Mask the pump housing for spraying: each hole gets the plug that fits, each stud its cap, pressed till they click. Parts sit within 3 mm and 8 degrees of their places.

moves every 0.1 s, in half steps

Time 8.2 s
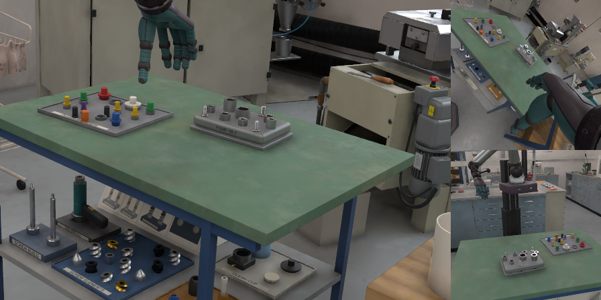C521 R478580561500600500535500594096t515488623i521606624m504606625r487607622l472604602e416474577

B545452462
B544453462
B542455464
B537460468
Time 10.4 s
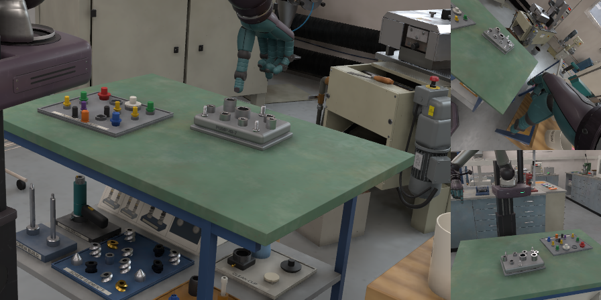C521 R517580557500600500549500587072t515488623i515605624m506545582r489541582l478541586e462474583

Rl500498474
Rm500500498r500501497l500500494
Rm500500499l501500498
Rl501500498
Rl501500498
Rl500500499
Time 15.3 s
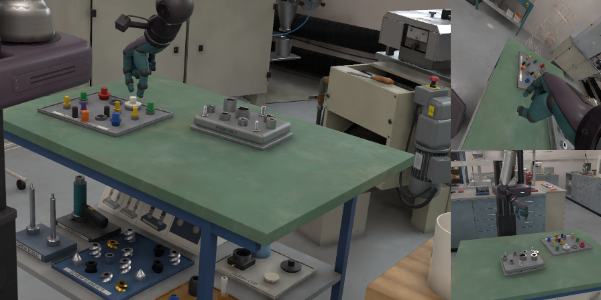C521 R455613641498600501439498579013t515527624i515566625m506544575r490541566l478539560e445481616

R406546615503452501500
R406546615503452501500
R408546614503452501500
R408544614503454501500
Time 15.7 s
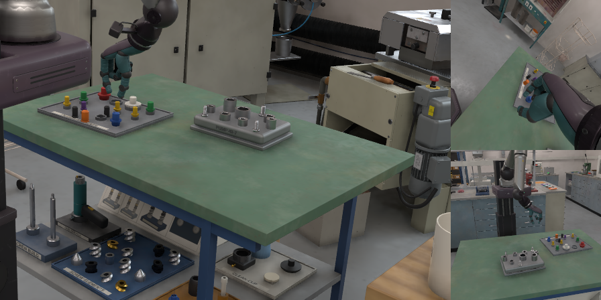C521 R441621659497600501421498561013t515527624i515566625m506544575r490541566l478539560e439488627

R411544611502454499500
R415542606502456499500
R421540598502458499500
R433538581503464501500
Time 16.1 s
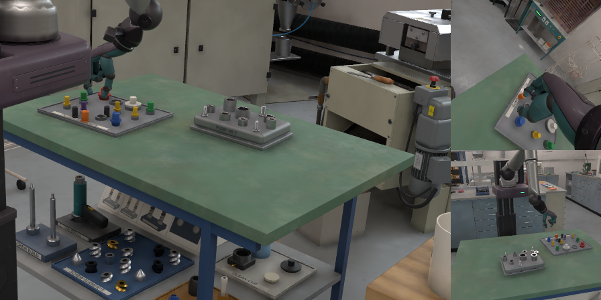C521 R428628677497600500408497540013t515527624i515566625m506544575r490541566l478539560e432498637

R447538565503470501500
R465536542503478501500
R480534523502486499500
R492526509502492499500
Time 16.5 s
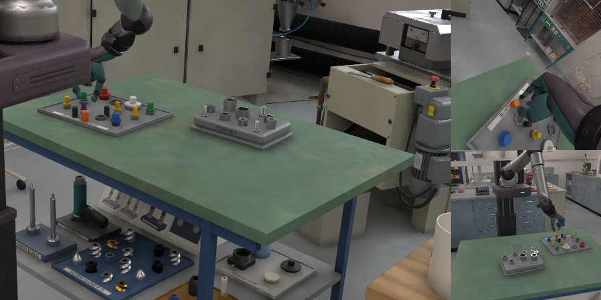C521 R421633685497600500404497527013t515527624i515566625m506544575r490541566l478539560e428507643

hold
hold
R499502498
hold
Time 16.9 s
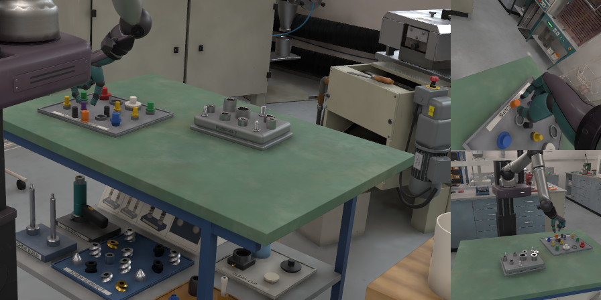C521 R421636686497600501403497525013t515527624i515566625m506544575r490541566l478539560e428509644

hold
hold
R501500497
R501508496
R500520494
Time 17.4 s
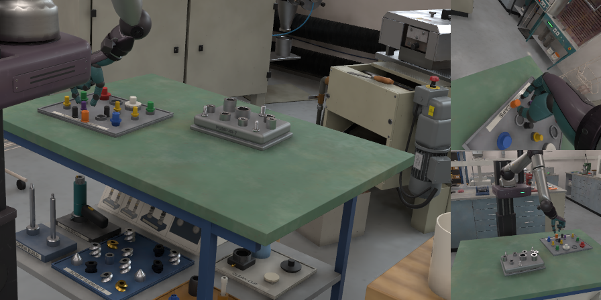C521 R421636686497600501403497525013t515527624i515566625m506544575r490541566l478539560e428509644

R500532494
R501538496t499505500i500495500
R501536496
R501528496t500505500i500495500
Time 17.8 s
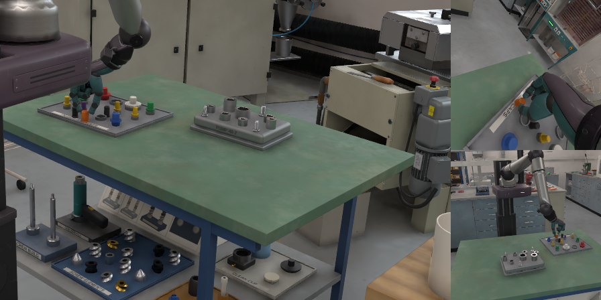C521 R421642685497600501403497525007t515531624i515563626m506544575r490541566l478539560e429513645

R501516497t500504500i500495500
Rt501500500i500498500
Rt501506498i501493497m500500498l501500499
Rt501512496i502487495m500500497r500500497l501500497
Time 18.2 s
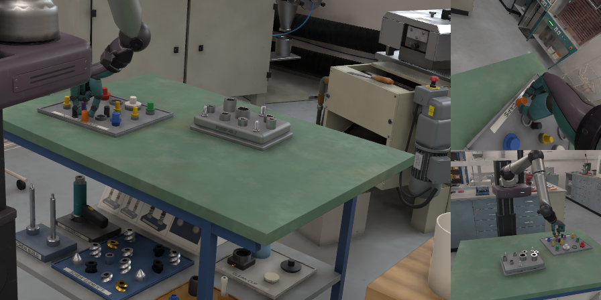C521 R421643685497600501403497525005t515532624i516561625m506544574r490541566l479539559e429515646

Rt502517495i503483494m500500497
Rm500500497r500500497l501500497
Rm500500497r500500497l501501498
Rm500500497l501501498
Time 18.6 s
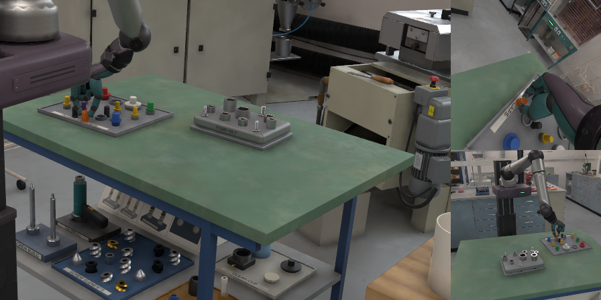C521 R421644685497600501403497525004t515533624i516560625m506544570r490541561l479540555e429515646

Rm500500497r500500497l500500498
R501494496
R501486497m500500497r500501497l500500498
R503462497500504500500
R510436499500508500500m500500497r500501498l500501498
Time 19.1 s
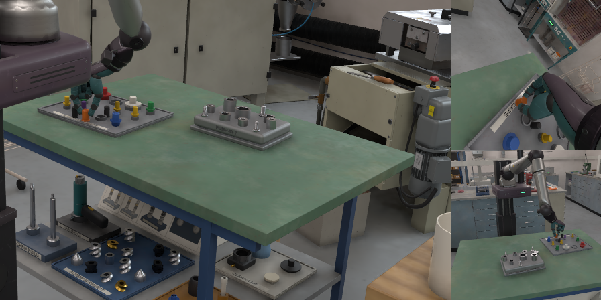C521 R421642685497600501403497525004t515533624i516560625m506544566r490541558l479540553e429514645

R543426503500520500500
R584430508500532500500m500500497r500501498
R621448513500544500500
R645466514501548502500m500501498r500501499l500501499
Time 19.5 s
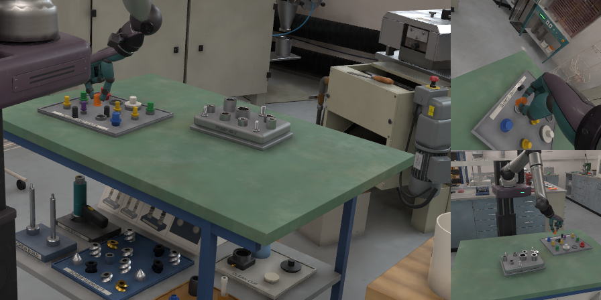C521 R430632687497600501408497539002t515534624i516558625m507544563r490542556l478541552e432506641

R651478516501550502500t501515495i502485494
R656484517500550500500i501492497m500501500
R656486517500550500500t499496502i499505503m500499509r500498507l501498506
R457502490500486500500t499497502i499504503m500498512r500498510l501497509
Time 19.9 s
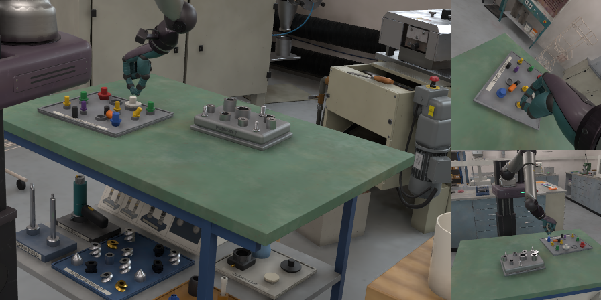C521 R454629689497600502421497562000t515540622i517552624m507545564r490542558l478541552e442507639

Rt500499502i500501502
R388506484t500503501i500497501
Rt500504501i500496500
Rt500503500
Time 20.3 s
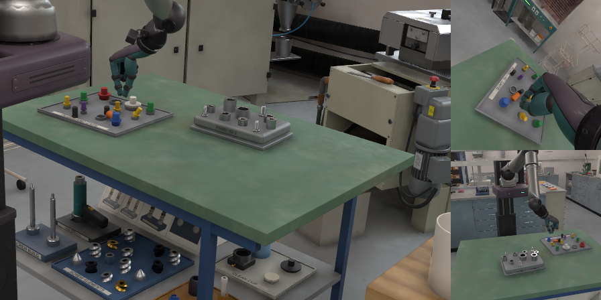C521 R443629688497600502415497552000t515540625i516553626m507543574r490541566l479539560e437506640

Rt500500499i500499499
Rt500495500i499505500
Rt500489500i499512500
Rt500489500i498518501
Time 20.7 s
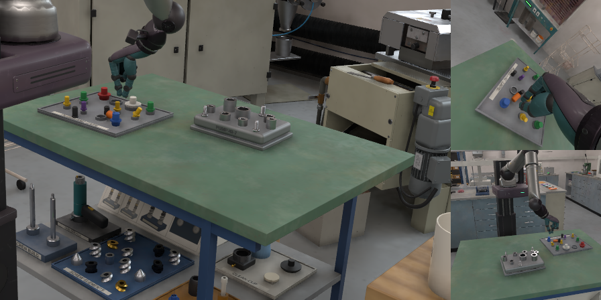C521 R443630688497600502414496551000t515535625i516556627m507543574r490541566l479539560e436506640

Ri499513499
Ri499505499
Ri500500499
hold
hold
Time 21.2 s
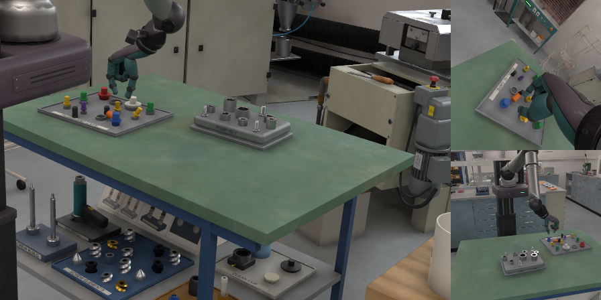C521 R443630688497600502414496551012t515527625i515566625m507543574r490541566l479539560e436506640

hold
R501496497
R501494497
R499490498502498499500
R497490497506492500500
R495492497513484500500
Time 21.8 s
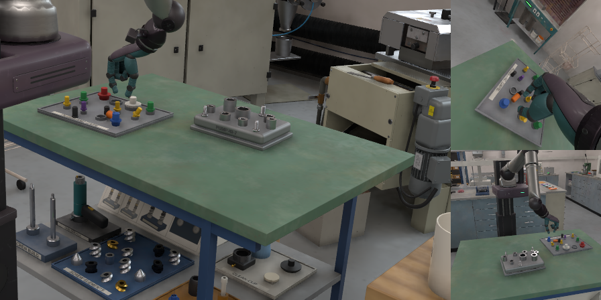C521 R442629688497600502414496550012t515527625i515566625m507543574r490541566l479539560e436505640

R492498496521474500500
R492502496525466501500
R491506497530460501500
R491508497530458501500
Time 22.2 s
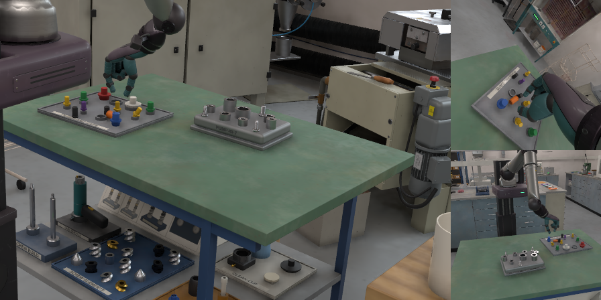C521 R441629688496599513407491535012t515527625i515566625m507543574r490541566l479539560e439506639

R492508496532458501500
R491508497532458503500
R492510496532460503500
R492510496530458503500
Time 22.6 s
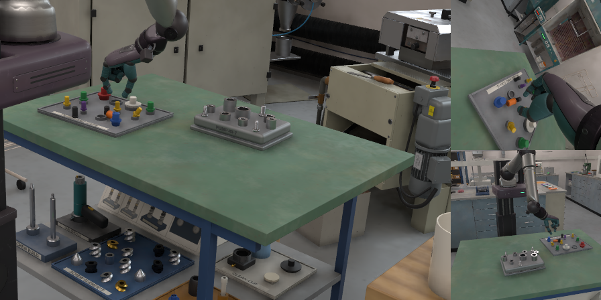C521 R440630689491595528402487512012t515527625i515566625m507543574r490541566l479539560e443509639

R493512498530460501500
R495512497532458501500
R495512497532458501500
R495512497532458501500
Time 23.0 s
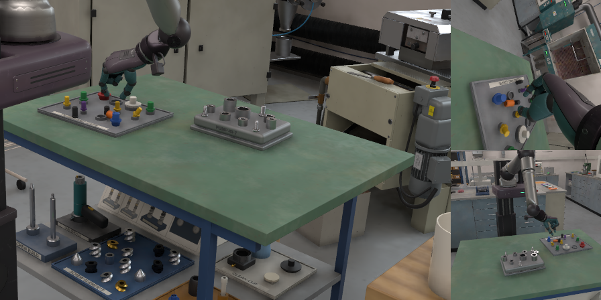C521 R438632689483590541402487487012t515527625i515566625m507543574r490541566l479539560e446513640

R495512497530460501500
R497514497530460501500
R497514497530460501500
R499514496532458501500
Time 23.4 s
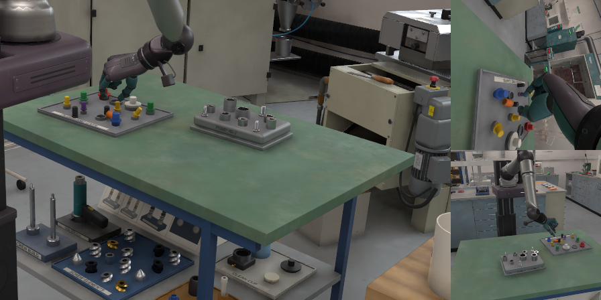C521 R437634690472582550407490464012t515527625i515566625m507543574r490541566l479539560e449517640

R501516496530460501500
R503514497530462501500
R503514497526466502500
R503512497520472502500
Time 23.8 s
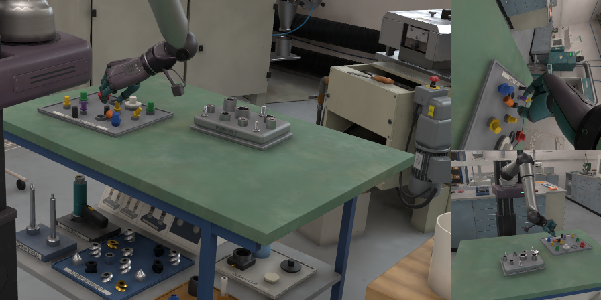C521 R437636690461574555417497445012t515527625i515566625m507543574r490541566l479539560e451522641

R501510497513484500500
R501508497506492500500
hold
hold
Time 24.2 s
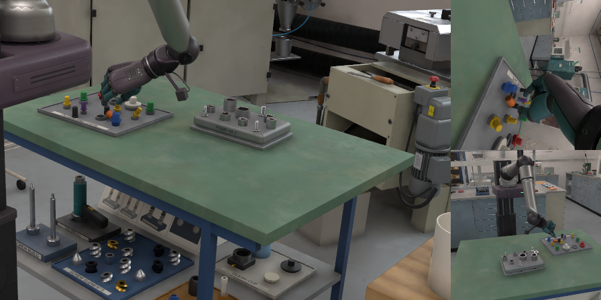C521 R437637690457571556421500439012t515527625i515566625m507543574r490541566l479539560e452524641

hold
R499500498
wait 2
R501504497499500498500
R504512499497500497500
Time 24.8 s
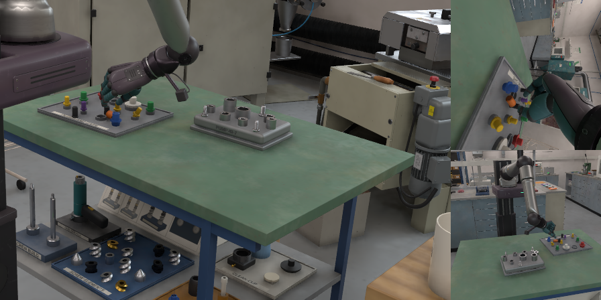C521 R437638690457571556421500439012t515527625i515566625m507543574r490541566l479539560e452525641

R506526500494502495500
R507540502492502494500
R505542503492502494500
R502534499494502494500
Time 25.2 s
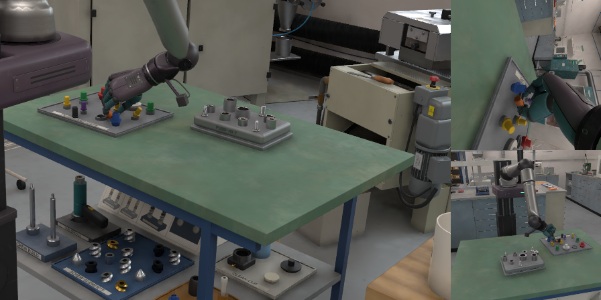C521 R438644690459574553420500439012t515527625i515566625m507543574r490541566l479539560e451529643

R502520499t500506500i500496500
R501512497
R501506497t500506500i500496500
R501504497500500500500t500506500i500495500
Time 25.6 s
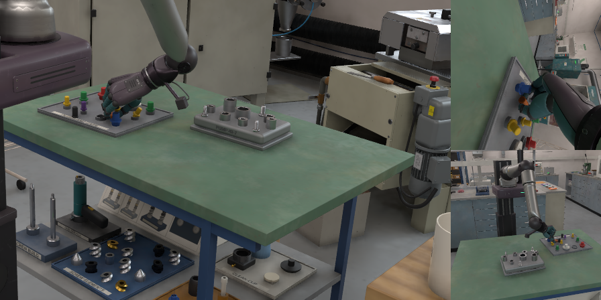C521 R438646690461575553420501440005t515532625i515563626m507543574r490541566l479539560e450531643

Rt500503499i500498499
Rt501507498i501493498m500500499r500500499l500501498
Rt502512496i502489496m500500497r500500497l501500497
Rt502513495i502488496l501500497
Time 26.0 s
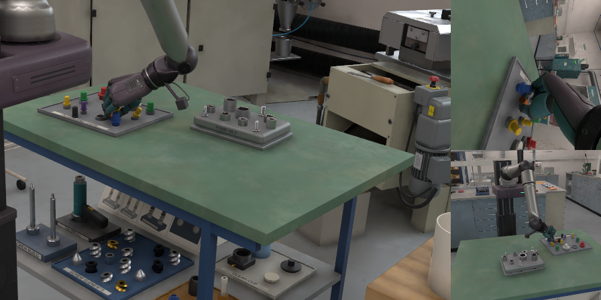C521 R438646690461575553420500440003t514534624i515562625m507543572r490541564l479539558e450531643

Rt502513496i502487496m500500497r500500497l501500497
Rm500500497r500500497
Rm500500497r500500497l500500498
R499496498m500500497r500500497l500500498
R499494498
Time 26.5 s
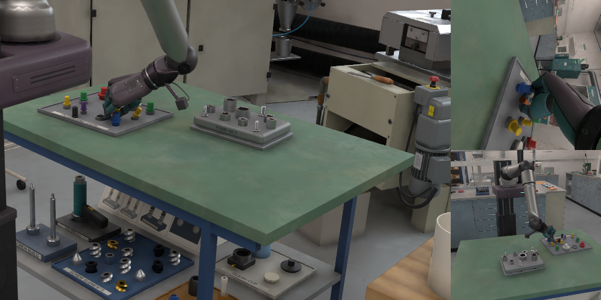C521 R438646690461575553420500440003t514534624i515561625m507543568r490540560l479539554e450531643

R499486498m500500497r500501497l500501498
R501474497
R501458497496502501500m500500497l500501498
R499446498488508502500r499501498
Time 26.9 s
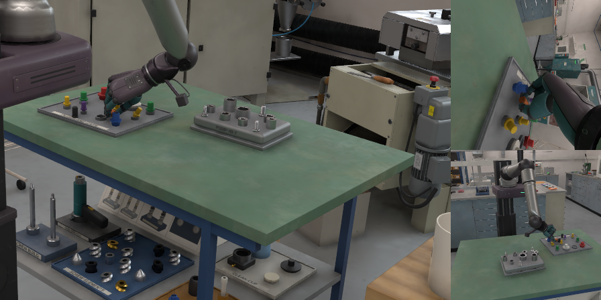C521 R438643690461576553420500440003t515534624i515561625m507544565r490541557l479540552e450529643

R501436496473518502500
R506432494455530503500m500501498r500501499l500501499
R515436487440540504500
R525444478430546505500
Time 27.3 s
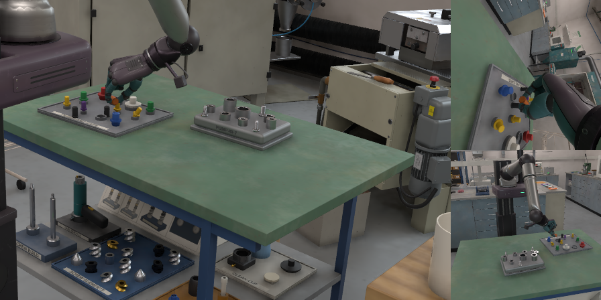C521 R439634689466584542413488452004t515534624i515562625m507544563r490542556l478541551e447522643

R537458470428550505500
R543472462426550506500
R546484459426550506500
R550492457426550506500
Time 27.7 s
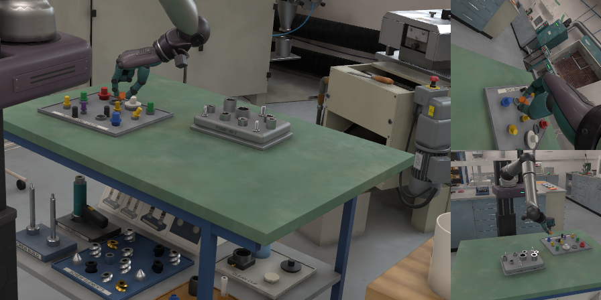C521 R445629683470594515405472484004t515534624i515561625m507545562r490542556l478541551e447521642

R550496457426550504500
R552500457426552504500
R552502457426552504500
R552508457426552504500
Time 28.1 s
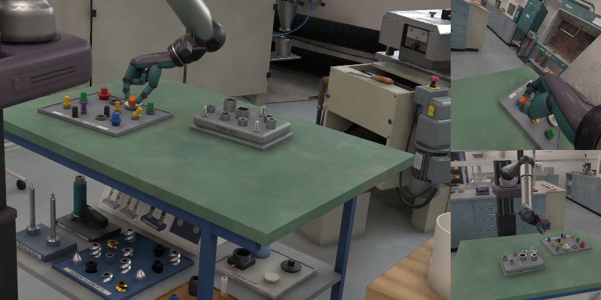C521 R453629676467593486407471522004t515534624i515561625m507545562r490542556l478541551e450525642

R550518459426550506500
R544530461426550506500
R537544470428550505500
R527556479428550503500
